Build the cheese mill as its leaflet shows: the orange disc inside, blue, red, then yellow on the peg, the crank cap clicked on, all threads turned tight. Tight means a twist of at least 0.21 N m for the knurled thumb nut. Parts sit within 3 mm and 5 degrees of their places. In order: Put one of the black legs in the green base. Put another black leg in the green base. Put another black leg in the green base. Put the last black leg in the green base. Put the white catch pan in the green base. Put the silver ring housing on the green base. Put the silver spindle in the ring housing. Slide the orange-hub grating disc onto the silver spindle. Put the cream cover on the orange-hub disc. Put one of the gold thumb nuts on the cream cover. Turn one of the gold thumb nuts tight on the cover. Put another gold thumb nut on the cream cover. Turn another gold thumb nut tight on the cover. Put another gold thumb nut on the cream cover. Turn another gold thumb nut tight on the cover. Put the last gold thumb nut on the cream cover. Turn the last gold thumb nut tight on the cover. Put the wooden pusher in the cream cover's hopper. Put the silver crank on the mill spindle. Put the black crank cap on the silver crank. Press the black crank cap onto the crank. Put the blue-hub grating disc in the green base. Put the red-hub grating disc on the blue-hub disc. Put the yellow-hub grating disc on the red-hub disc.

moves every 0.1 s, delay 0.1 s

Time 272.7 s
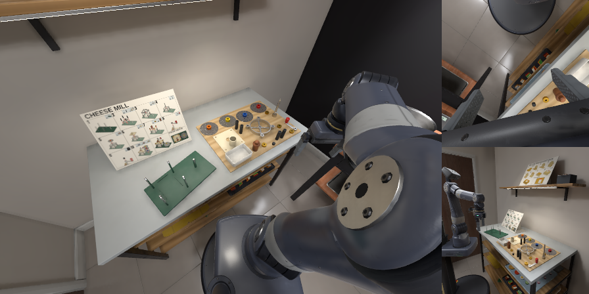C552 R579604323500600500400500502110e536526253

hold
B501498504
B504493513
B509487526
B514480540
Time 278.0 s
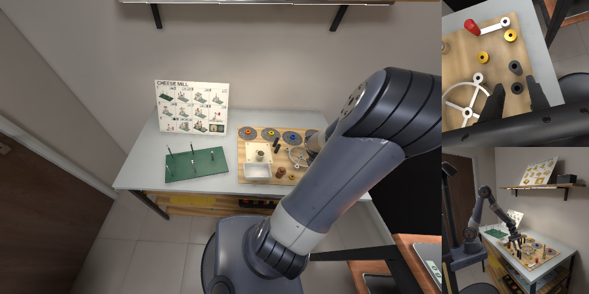C552 R614654332550587498496500400036e559533290

R500512500
R500506499
hold
hold
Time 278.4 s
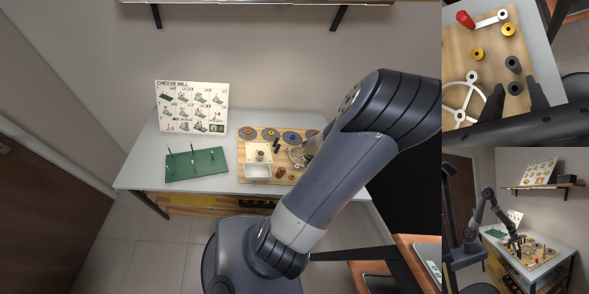C552 R614658332550587498496500400036e561536294

R500499500
hold
hold
R500500500500500500464
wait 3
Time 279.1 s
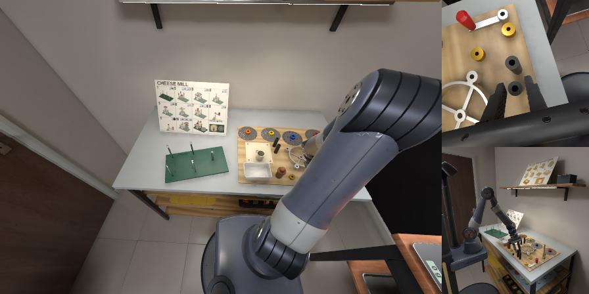C552 R614658332550587498496500400026e561536294

hold
hold
R500497499
R500493499
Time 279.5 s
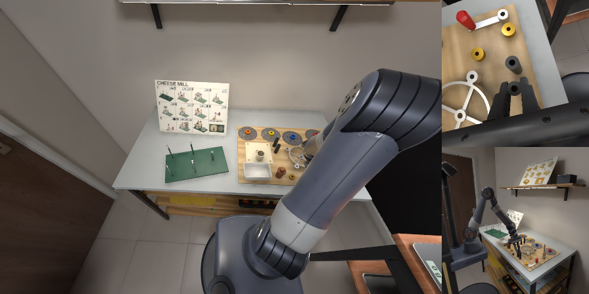C552 R614658332550587498496500400018e561536294

R500487499
R500483500
R500483500
R500486500
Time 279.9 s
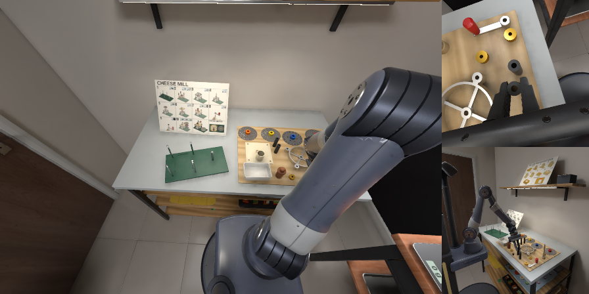C552 R614652332550587498496500400018e559534291

R500492499
R500497499
hold
hold
R498490500
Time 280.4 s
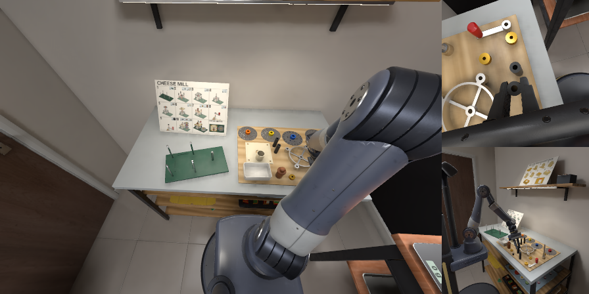C552 R614649332550587498496500400018e557532288

R493480501
R481473503501496500500
R469471505501492500500
R456476507500488500500
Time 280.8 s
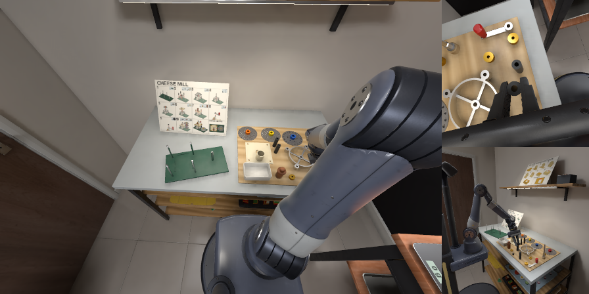C552 R608640333550587501501500400018e549529278

R447482509499484500500
R442488509500481500500
R439491509500479500500
R439492509500478501500
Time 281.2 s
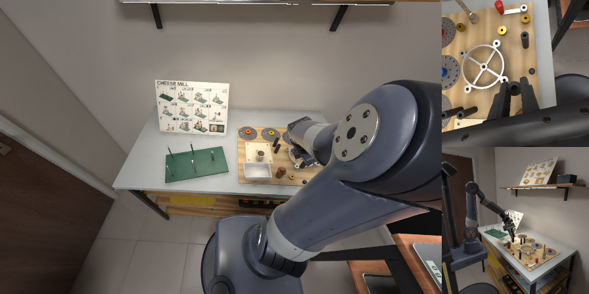C552 R585633336549586513526500403018e541526265

R439493509500477501500
R439493508500475501500
R438493507500474501500
R437492507500473501500
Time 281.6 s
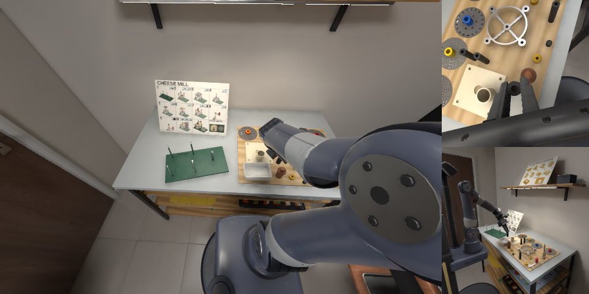C552 R561630339543586527554500416018e540526258

R437493506499473501500
R436492505499472501500
R436492504500472501500
R437492503500474501500
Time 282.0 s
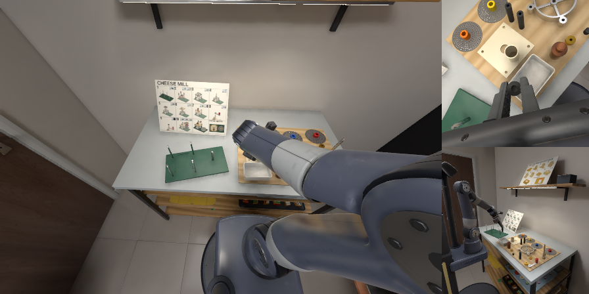C552 R533626341529586541583499444018e543526253

R436492502500474501500
R436492501500475501500
R437493500500476501500
R436492500500477501500
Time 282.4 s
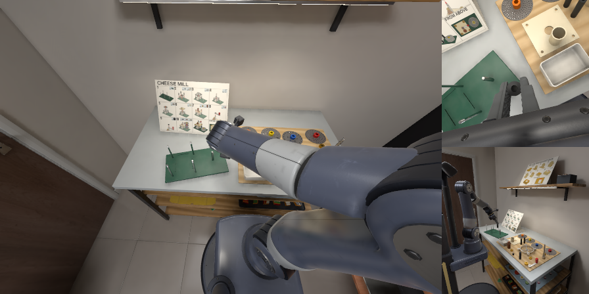C552 R506622341511586549598499479018e543526256

R438492500499479500500
R442493500499482500500
R450494499500486501500
R463495499500490501500
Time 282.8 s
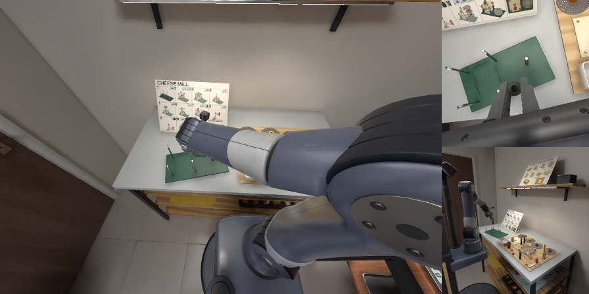C552 R479619341496587550599498511018e537526263

R476497500500494501500
R489499501500497501500
hold
R501499500
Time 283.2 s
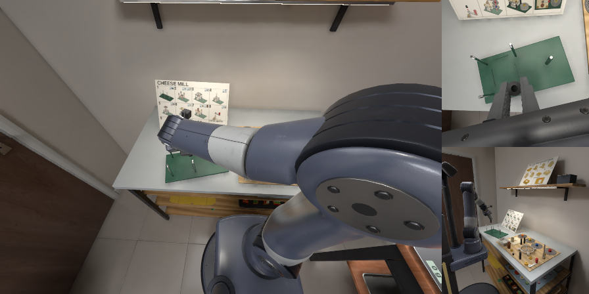C552 R467618340490587549598499521018e532527266

hold
hold
hold
R502499500
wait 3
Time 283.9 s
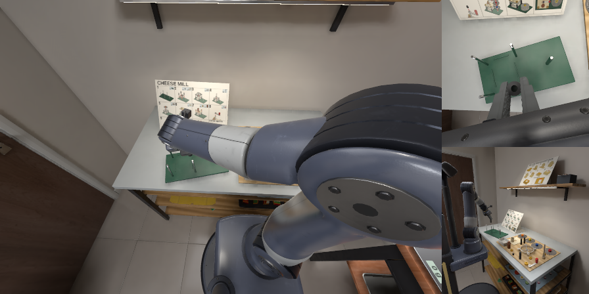C552 R467618340490587549598500521018e532527266

R501506500
R502514501
R502521502
R502524502
R501520501
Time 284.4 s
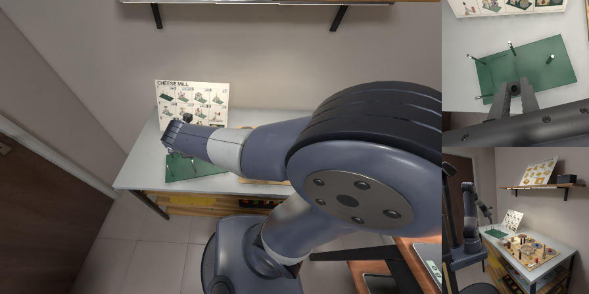C552 R467623341490587549598500521018e530527268

R501515500
R501511500
R501509500
R501506500
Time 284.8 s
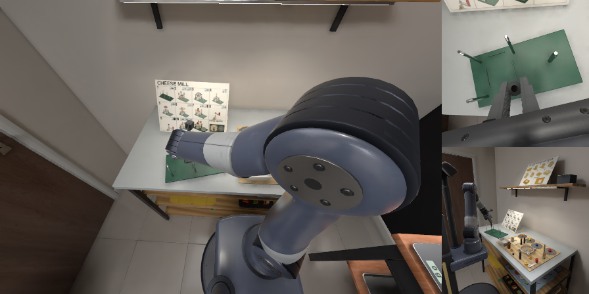C552 R467631341490587549598500521018e526528271

R501504501
R501504501
R501505501
R501504499
